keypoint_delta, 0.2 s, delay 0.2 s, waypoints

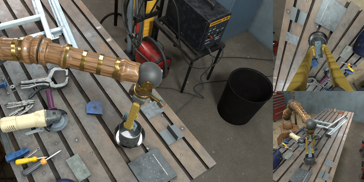R 72 1076 670, -12 99 5, -39 0 -92, 33. Camera 1247, 7 79 61, 100 -9 0

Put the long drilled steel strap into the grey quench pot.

R502522500487501468513501528
